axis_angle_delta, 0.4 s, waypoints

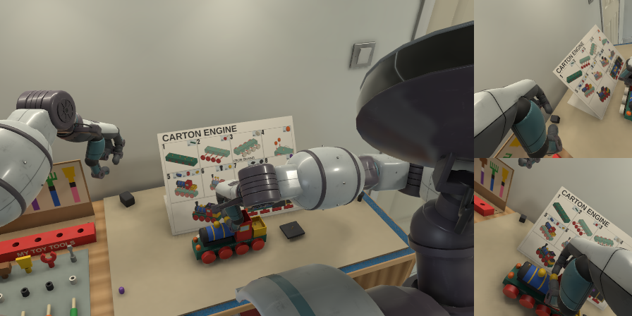R 642 90 109, 7 0 -100, 100 4 7, 3, tips 24 40 133, 27 72 136, 9 56 78. L 779 366 250, -3 -5 -100, -84 54 0, 15, tips 24 -34 133, 26 -83 135, 9 -54 92. Base. Camera -66 326 822, 78 -28 -56, -33 -94 2

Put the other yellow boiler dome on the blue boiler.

right position: 0.0 0.0 -0.6; gripper: 0.0; thumb: 0.1 0.6 -0.2; index: 0.1 -0.6 -0.3; middle: 0.0 0.0 0.0
left position: 0.0 0.0 0.0; thumb: 0.0 0.0 0.1; index: 0.0 0.0 0.0; middle: 0.0 0.0 0.0
